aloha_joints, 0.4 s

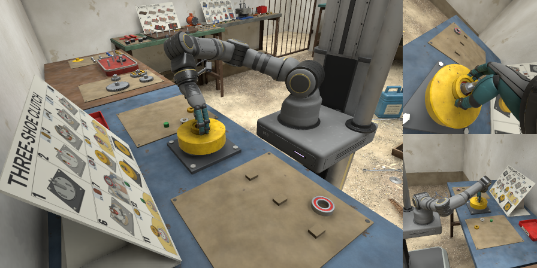R joints 68 76 106 93 -48 79 -44, 474 3 79, -1 1 -100, 26 96 0, 54, tips 13 5 105, 21 72 105, 5 72 106. Torso joints 369. Base. Camera 731 495 405, -39 -75 -54, -86 51 -8
[1.185, 1.332, 1.854, 1.624, -0.843, 1.377, -0.775, 0.67, 0.013, 0.005, 0.105, 0.021, 0.072, 0.105, 0.005, 0.072, 0.106, 0.369, 0.000, 0.000, 0.000]

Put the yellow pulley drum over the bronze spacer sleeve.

[1.169, 1.290, 1.887, 1.578, -0.809, 1.417, -0.763, 0.87, 0.013, -0.002, 0.105, 0.021, 0.081, 0.105, 0.005, 0.082, 0.106, 0.369, 0.000, 0.000, 0.000]
